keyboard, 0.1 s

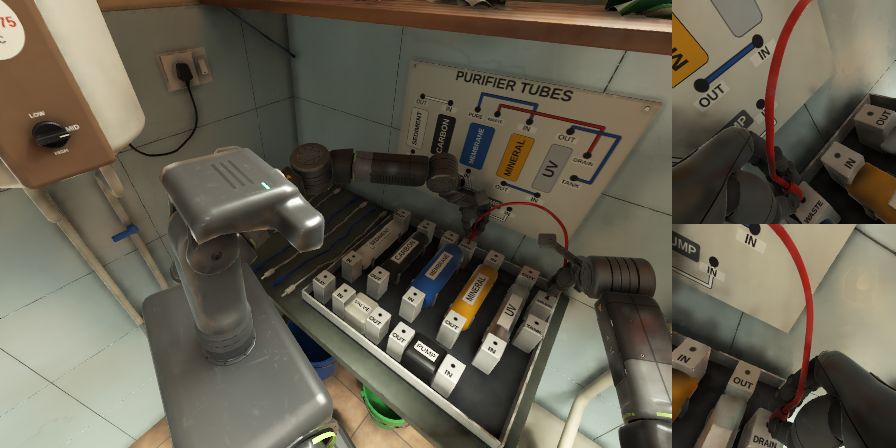R 486 544 418, -6 98 20, 74 -9 66, 4, tips 15 35 124, 24 53 126, 5 56 126, -10 43 56, -22 41 51. L 366 539 604, 12 98 -12, -90 6 -43, 4, tips 15 -36 124, 26 -56 126, 6 -55 125, -10 -43 56, -22 -42 51. Base. Camera 1569, 0 65 76, 100 0 0

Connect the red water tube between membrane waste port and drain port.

R> f3 x4 L> f3 x4
